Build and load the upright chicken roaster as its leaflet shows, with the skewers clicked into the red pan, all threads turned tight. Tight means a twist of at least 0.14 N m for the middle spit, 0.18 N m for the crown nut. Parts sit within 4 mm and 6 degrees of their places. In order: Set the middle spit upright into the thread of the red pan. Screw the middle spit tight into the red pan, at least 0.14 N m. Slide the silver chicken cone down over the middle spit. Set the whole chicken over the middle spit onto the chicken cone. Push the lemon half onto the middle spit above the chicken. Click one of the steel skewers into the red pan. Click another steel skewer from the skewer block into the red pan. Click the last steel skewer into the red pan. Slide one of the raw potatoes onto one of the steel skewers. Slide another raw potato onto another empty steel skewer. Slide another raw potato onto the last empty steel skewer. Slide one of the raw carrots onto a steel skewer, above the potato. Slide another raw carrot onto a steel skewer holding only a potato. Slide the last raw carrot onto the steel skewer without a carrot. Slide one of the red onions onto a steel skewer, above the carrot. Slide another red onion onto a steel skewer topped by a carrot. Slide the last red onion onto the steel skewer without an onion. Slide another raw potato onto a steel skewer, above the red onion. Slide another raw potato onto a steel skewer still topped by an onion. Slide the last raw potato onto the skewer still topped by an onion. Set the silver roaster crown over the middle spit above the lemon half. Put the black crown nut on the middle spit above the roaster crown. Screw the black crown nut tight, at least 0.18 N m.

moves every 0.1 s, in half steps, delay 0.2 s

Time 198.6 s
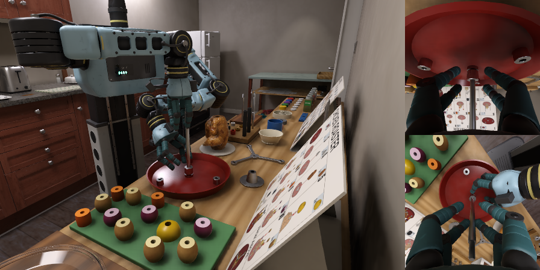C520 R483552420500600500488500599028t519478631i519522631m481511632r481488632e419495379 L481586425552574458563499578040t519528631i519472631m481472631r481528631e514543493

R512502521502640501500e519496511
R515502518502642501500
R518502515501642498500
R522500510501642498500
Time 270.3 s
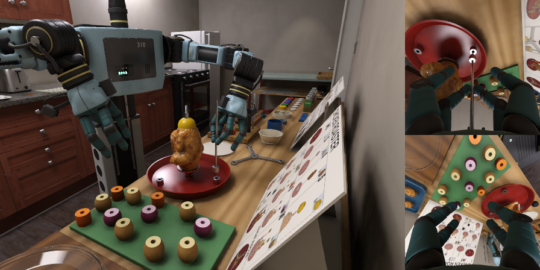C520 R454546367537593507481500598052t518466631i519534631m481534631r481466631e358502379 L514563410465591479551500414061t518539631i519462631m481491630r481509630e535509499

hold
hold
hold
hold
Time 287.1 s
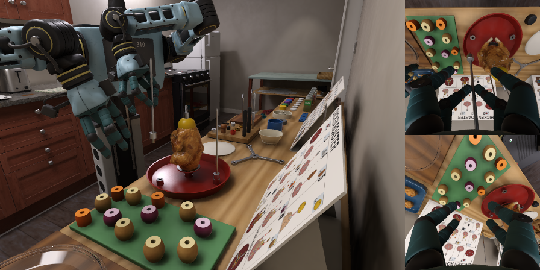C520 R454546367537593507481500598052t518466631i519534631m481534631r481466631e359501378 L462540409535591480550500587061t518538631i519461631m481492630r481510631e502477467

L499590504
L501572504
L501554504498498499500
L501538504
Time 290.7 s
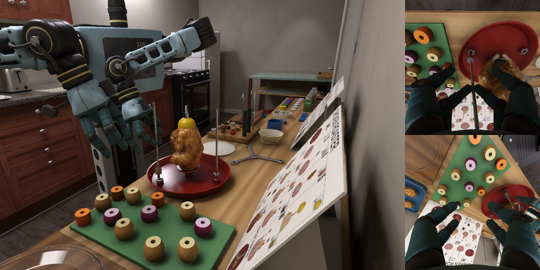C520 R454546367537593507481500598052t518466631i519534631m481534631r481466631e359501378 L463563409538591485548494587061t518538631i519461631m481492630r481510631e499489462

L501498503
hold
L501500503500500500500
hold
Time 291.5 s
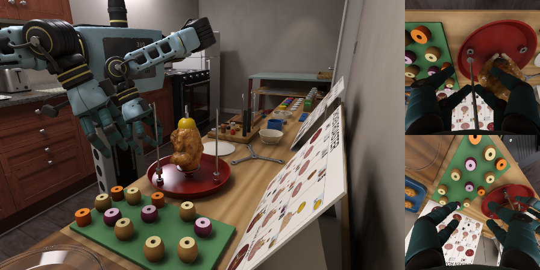C520 R454546367537593507481500598052t518466631i519534631m481534631r481466631e359501378 L463563409539591486548493587061t518538631i519461631m481492630r481510631e499489462

hold
hold
hold
hold
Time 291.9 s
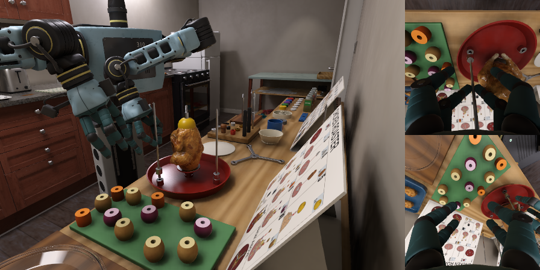C520 R454546367537593507481500598052t518466631i519534631m481534631r481466631e359501378 L463563409539591486548493587061t518538631i519461631m481492630r481510631e499489462

hold
L501500503
L501502503
L501502504
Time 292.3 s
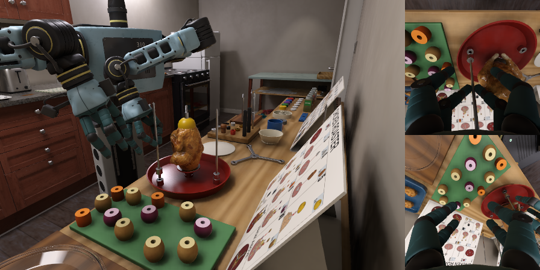C520 R454546367537593507481500598052t518466631i519534631m481534631r481466631e359501378 L463563409539591486548493587061t518538631i519461631m481492630r481510631e499489462

L501502504
L501502504
L501502504
L501502504
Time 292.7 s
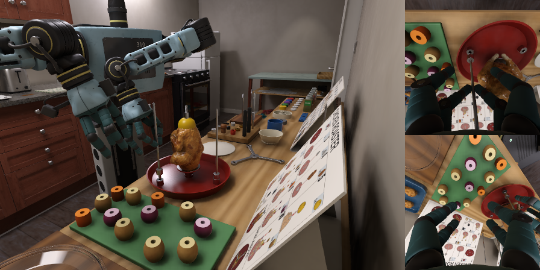C520 R454546367537593507481500598052t518466631i519534631m481534631r481466631e359501378 L463564409539591486548493587061t518538631i519461631m481492630r481510631e499489462

L501502504
L501504503
L501506503
L499508502
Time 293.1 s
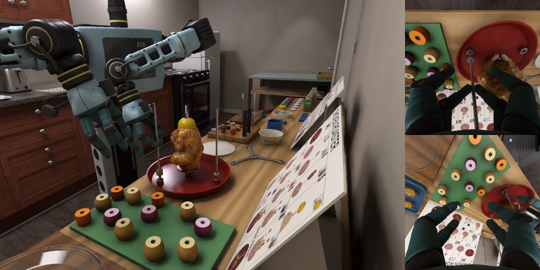C520 R454546367537593507481500598052t518466631i519534631m481534631r481466631e359501378 L463565409539591486548493587061t518538631i519461631m481492630r481510631e499490462

L499510504
L499512504
L501512504e496500499
L501510503
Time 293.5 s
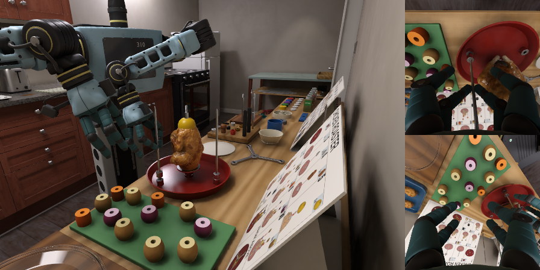C520 R454546367537593507481500598052t518466631i519534631m481534631r481466631e359501378 L463567409539591486548493587061t518538631i519461631m481492630r481510631e499491462

L499506502
hold
L499500504
hold
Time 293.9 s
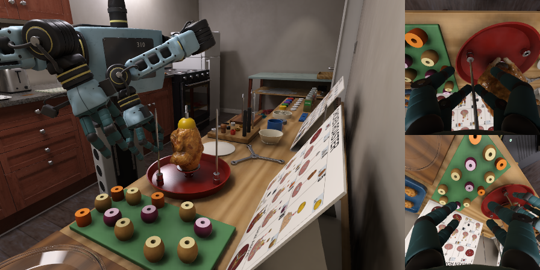C520 R454546367537593507481500598052t518466631i519534631m481534631r481466631e359501378 L463568409539591486548493587061t518538631i519461631m481492630r481510631e498491461

hold
Lm500497500r500498501
Lm500496500r500497501
hold
Lm500499499r500497499
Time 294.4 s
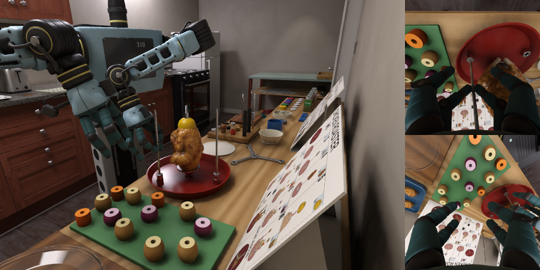C520 R454546367537593507481500598052t518466631i519534631m481534631r481466631e359501378 L463568409539591486548493587061t518538631i519461631m481490630r481510631e498491461

Lm500502499
Lm500505499r500500499
Lr500502499
Lm500504500r500503500
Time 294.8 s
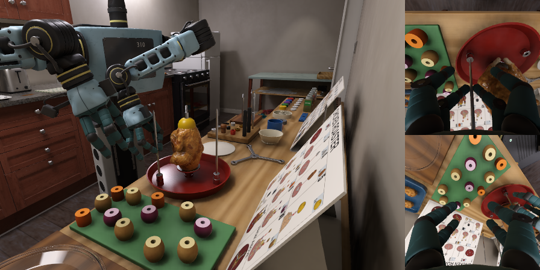C520 R454546367537593507481500598052t518466631i519534631m481534631r481466631e359501378 L463568409539591486548493587061t518538631i519461631m481488630r481508631e498491461

Lm500504500r500502499
hold
Lr500498499
Lm500501499r500496499
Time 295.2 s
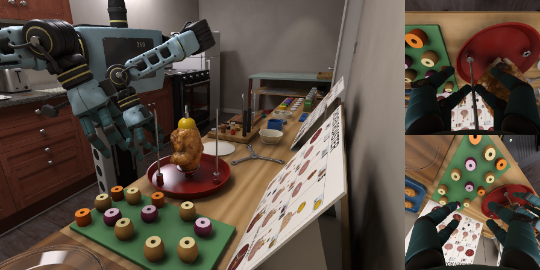C520 R454546367537593507481500598052t518466631i519534631m481534631r481466631e359501378 L463568409539591486548493587061t518538631i519461631m481492630r481512631e498491461

Lm500499499r500497500
Lm500497499r500497500
L501512503499500502500m500497499r500497500
L501538504497500503500r500497500
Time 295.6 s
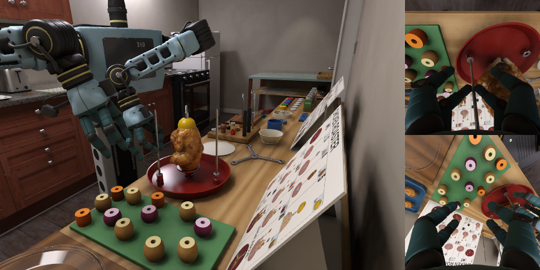C520 R454546367537593507481500598052t518466631i519534631m481534631r481466631e359501378 L463568409539591486548493587061t518538631i519461631m481491630r481511631e498491461

L501562504494502504500
L499578504492502506500m500501500r500499500e507560498
L499576504492502506500m500502501r500501500e511566504
L499566504492500504500r500501500e513570507
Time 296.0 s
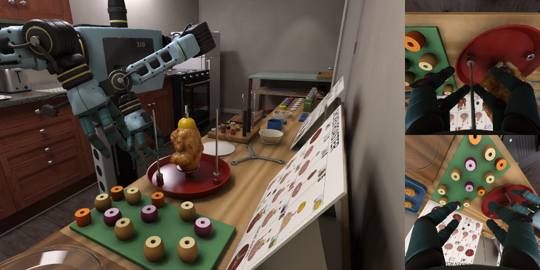C520 R454546367537593507481500598052t518466631i519534631m481534631r481466631e359501378 L464575409537591484549495587061t518538631i519461631m481488629r481509631e499496461

L501552504m500502501e508556507
L501538504m500503500
L501522503m500503499
Lm500504498
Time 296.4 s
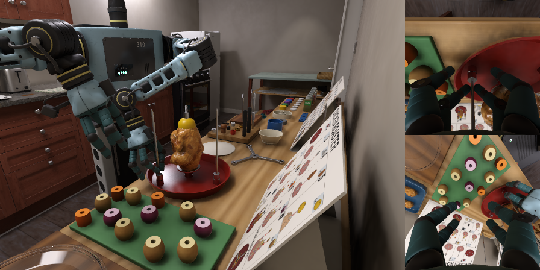C520 R454546367537593507481500598052t518466631i519534631m481534631r481466631e359501378 L463586409535591481549499587061t518538631i519461631m481490630r481510631e500506462

L501510504m500502499
Lm500501500
Lr500499500
hold
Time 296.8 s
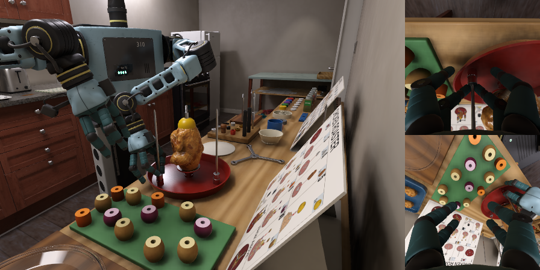C520 R454546368537593507481500598052t518466631i519534631m481534631r481466631e359501378 L463587409536591480549500587061t518538631i519461631m481490629r481510631e500506462

hold
L501514504
L501518503
L501520504
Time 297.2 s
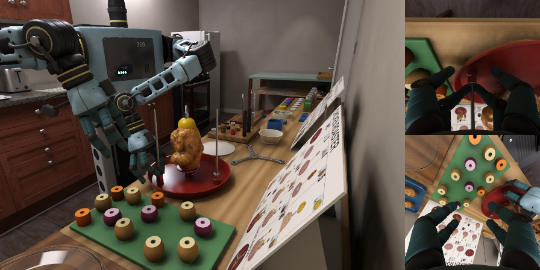C520 R454546368537593507481500598052t518466631i519534631m481534631r481466631e359501378 L463587409536591480549500587061t518538631i519461631m481490629r481510631e500506462

L501520504
hold
Lm500501500
hold
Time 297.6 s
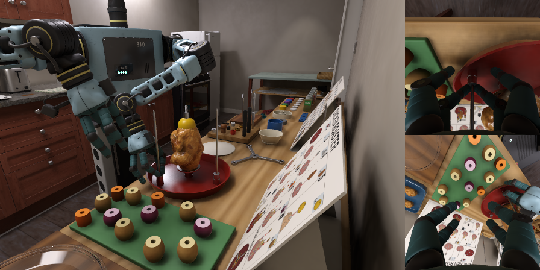C520 R454546368537593507481500598052t518466631i519534631m481534631r481466631e359501378 L464588409537590479549500587061t518538631i519461631m481490629r481510630e499507462

hold
L499514504
L499508504
L499498504
L499486504
L499480504
L499476504
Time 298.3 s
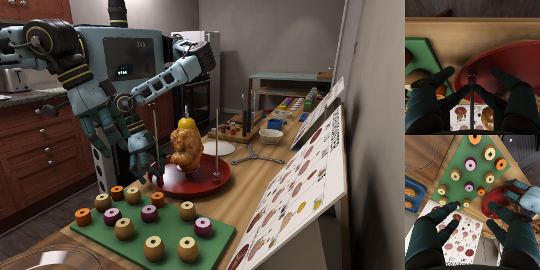C520 R454546367537593507481500598052t518466631i519534631m481534631r481466631e359502378 L464588409537591480549500587061t518538631i519461631m481490629r481510630e500507462

hold
L501490504
hold
hold
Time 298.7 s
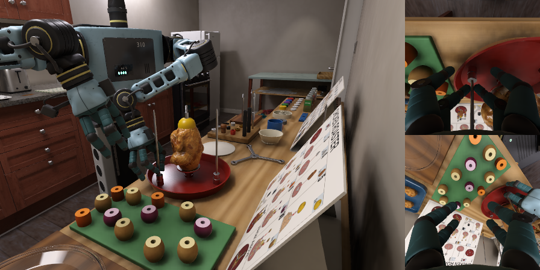C520 R454546367537593507481500598052t518466631i519534631m481534631r481466631e359501378 L463585409536591480549500587061t518538631i519461631m481489630r481510631e501505462

Lm500501500
hold
L485492512t500488500i500512500m500497501r500511500
L456478527
L441448534t500488500i500512500
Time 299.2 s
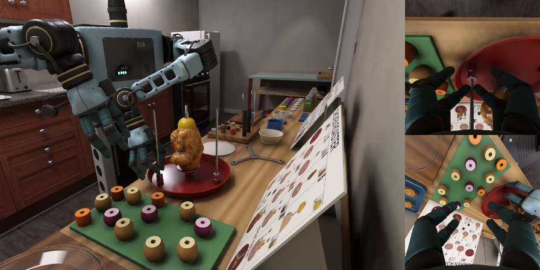C520 R454546367537593507481500598052t518466631i519534631m481534631r481466631e359501378 L463584410535591480549500587056t518536631i519463632m481488630r481511631e501505462

L446408532500502500500t500499500i500502499m500494500r500503499e490458492
L467374522t500496499i500507498m500500498r500494498e504442501
L483352513500504500500t500498500i500503499m500496500r500499500e512428508
L497342508500504500500t500493499i500511498m500504498r500493498e511430510
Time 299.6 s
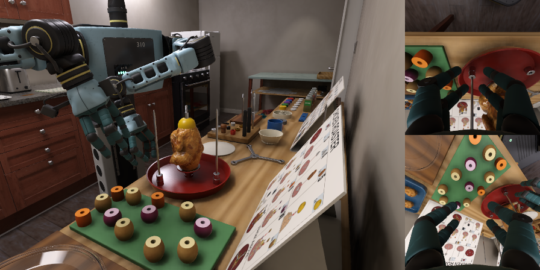C520 R454546367537593507481500598052t518466631i519534631m481534631r481466631e359501378 L454571414535591480550500587037t518526631i519473631m481484630r481518630e499499461

L506336506500504500500t500490497i500516495m500511495r500488495e515430516
L527344514500504500500t500498500i500502501m500494501r500505501e530430528
L560364528501506498500i500496502e554418551
L597398545501510498500e581430576
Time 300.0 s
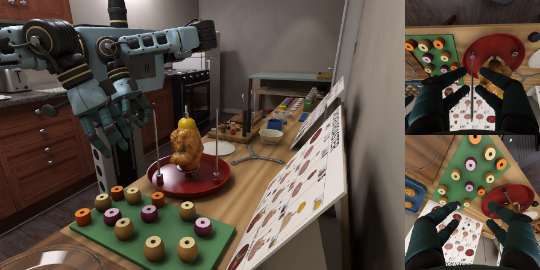C520 R454546367537593507481500598052t518466631i519534631m481534631r481466631e359501378 L455544415534592479552501585016t518518629i519486628m481489628r481511628e503487464

L628438558501512498500e605456599
L646470567500512500500m500498501e614490615
L654488569500510500500e611510629
L653496571501510498500e600518642
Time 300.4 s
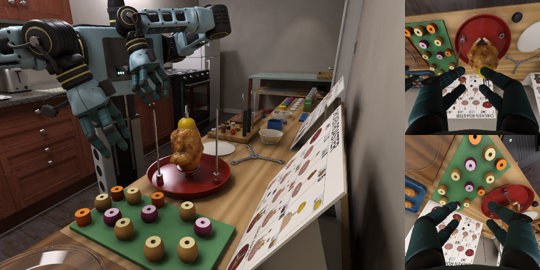C520 R454546367537593507481500598052t518466631i519534631m481534631r481466631e359501378 L474531423533591476558501582025t518521631i519479631m481479631r481521631e519478479

L653500571503510499500e584524651
L653508565503512499500e568532656
L656518556503512499500e551546650
L657534541501512498500e535556635
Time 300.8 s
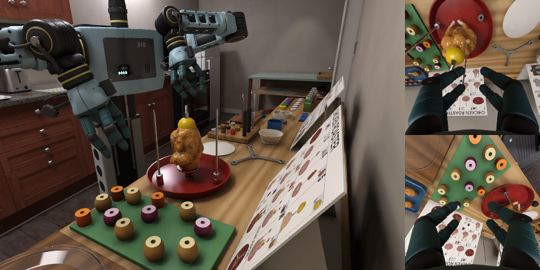C520 R454546367537593507481500598052t518466631i519534631m481534631r481466631e358501379 L500530435531592474563501577026t518521631i519479631m481479631r481521631e535482505

L658550527501512498500
L655564511501512498500
L651574499501510498500
L648580491499510497500
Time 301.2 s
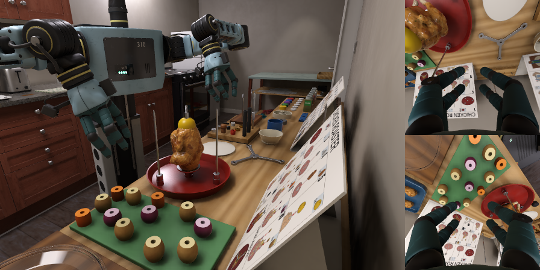C520 R454546368537593507481500598052t518466631i519534631m481534631r481466631e358501378 L526538439528592472569501572026t518521631i519479631m481479631r481521631e540491525

L646582488499512497500
L646582488499512497500
L646582488499512497500e501528490
L643580487499512497500e502524477
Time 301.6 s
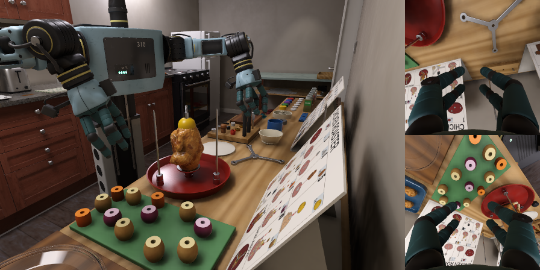C520 R454546368537593507481500598052t518466631i519534631m481534631r481466631e358501378 L551551437526592470574501567026t518521631i519479631m481479631r481521631e540498530

L636576487499510497500
L619564483499508497500
L595546478499506497500
L565530479
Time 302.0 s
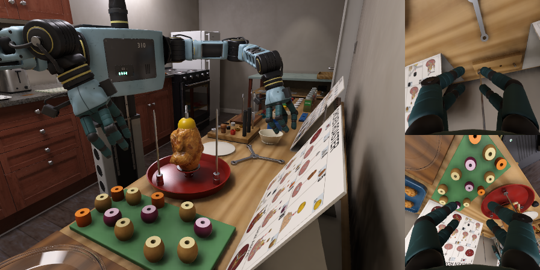C520 R454546368537593507481500598052t518466631i519534631m481534631r481466631e358502378 L573564433524592469578501562026t518521631i519479631m481479631r481521631e540503524

L538514484
L520506492
hold
hold
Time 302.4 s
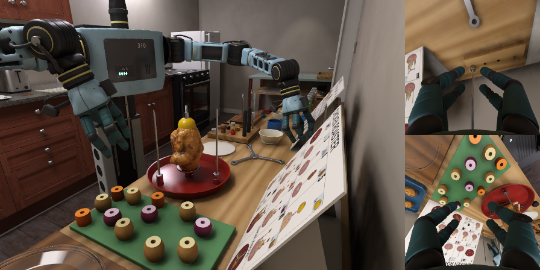C520 R454546367537593507481500598052t518466631i519534631m481534631r481466631e358502378 L582568430524592468579501561026t518521631i519479631m481479631r481521631e540505518

hold
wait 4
L509502486
L521504469
L530506458501500498500
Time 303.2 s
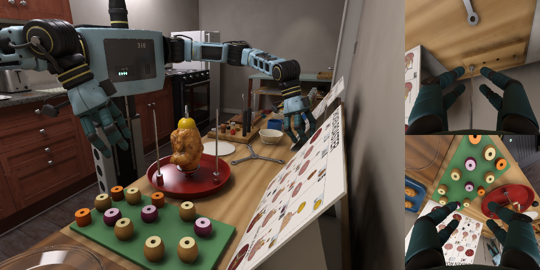C520 R454546368537593507481500598052t518466631i519534631m481534631r481466631e358502378 L583568430524592468579501561026t518521631i519479631m481479631r481521631e540505517

L530506458
L521502471499500497500
hold
hold
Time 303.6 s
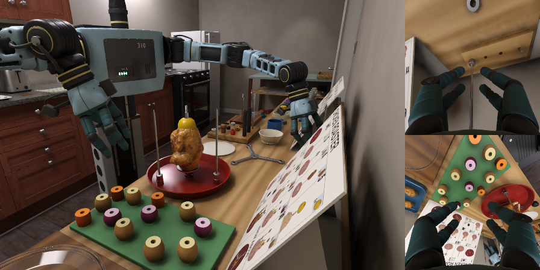C520 R454546367537593507481500598052t518466631i519534631m481534631r481466631e358502378 L588570423524592468579500561026t518521631i519479631m481479631r481521631e538507507

hold
hold
hold
hold
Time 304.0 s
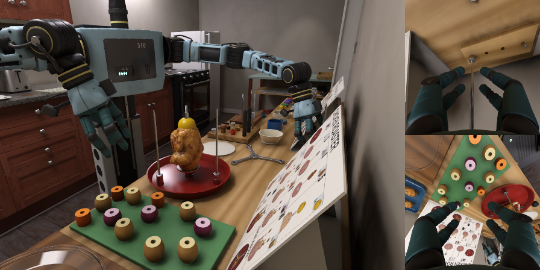C520 R454546368537593507481500598052t518466631i519534631m481534631r481466631e358502379 L589570422525591468579500561026t518521631i519479631m481479631r481521631e537507506

hold
L497498501
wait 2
Lt500511501i500493501m500504500r500495500
Lm500506499
Lt500511500i500493500m500506499r500495499
Lt500510500i500494500m500506499r500494499
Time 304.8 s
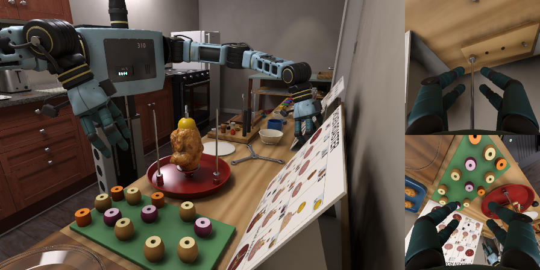C520 R454546367537593507481500598052t518466631i519534631m481534631r481466631e358502379 L588570422525591468579500561034t518526631i519476631m481480631r481519631e537507506

Li500494500m500505499r500494499
Lt500504500i500494500m500505499r500495499
Li500494500m500505499r500495499
Li500494500m500505499r500495499
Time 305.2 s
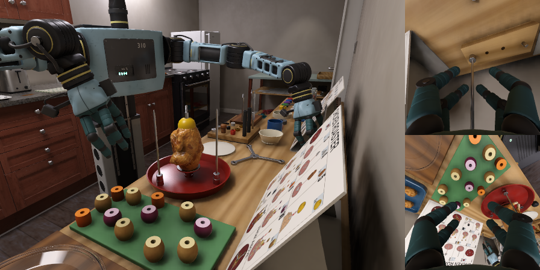C520 R454546368537593507481500598052t518466631i519534631m481534631r481466631e358502379 L588570422525591468579500561053t518538631i519469632m481487630r481512630e537507506

Lm500505499r500495499
Lm500505499r500495499
Lm500505498r500494498
Lr500493498
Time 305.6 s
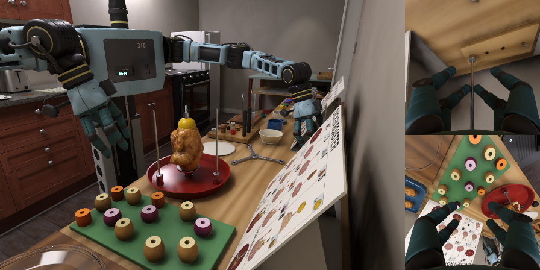C520 R454546368537593507481500598052t518466631i519534631m481534631r481466631e358502379 L588570422525591468579500561059t518538631i519463632m481490630r481509630e537507506

Lr500493497
Lr500493497
L497484503r500493497
L497456503
L495438502500502500500
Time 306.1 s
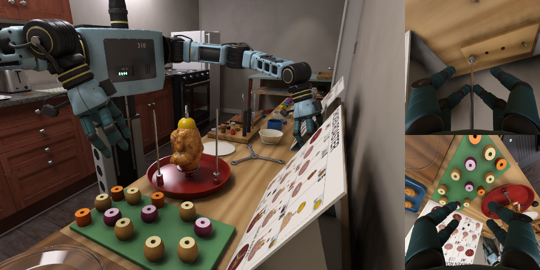C520 R454546368537593507481500598052t518466631i519534631m481534631r481466631e358502379 L588570422525591468579500561060t518538631i519462632m481490630r481508630e538507506

L490434503500504500500e502468505
L483450507500508500500
L473466511500512500500
L454484516500520500500
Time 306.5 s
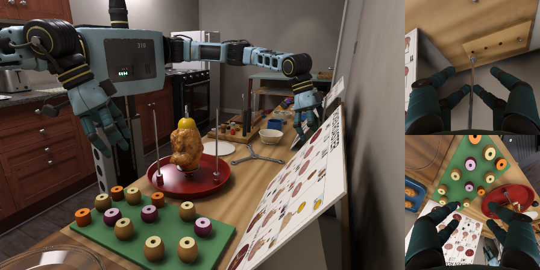C520 R454546368537593507481500598052t518466631i519534631m481534631r481466631e358501379 L588560422525591467580500560060t518538631i519462632m481490630r481508630e538502508

L436490520500528500500
R499498502 L414492527500538500500
L395492533500546500500
L377492537499554502500
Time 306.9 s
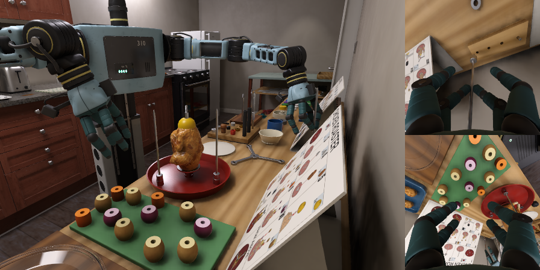C520 R454546367537593507481500598052t518466631i519534631m481534631r481466631e358500379 L579557424521591465587499550060t518538631i519462632m481490630r481508630e540501517

L363492540499560502500e501496570
L353492543501564503500e498496561
L347494543501568503500e496494552
L344494544501570503500
